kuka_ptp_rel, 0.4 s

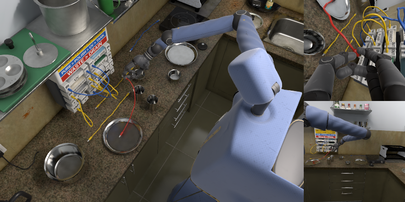R joints 67 64 -85 106 -28 8 83, 809 -231 203, 39 71 -58, 52 35 78, 0, tips 0 -6 169, 15 15 176, -15 -25 119. Torso joints 856. Base. Camera 107 567 1502, 30 -47 -83, -84 -54 0

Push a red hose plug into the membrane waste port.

PTP_REL {A1 2.03, A2 -4.95, A3 -0.72, A4 -9.59, A5 -1.26, A6 5.22, A7 -1.99}
SET_base({forward -0.1, left -0.1, turn_left -0.06})
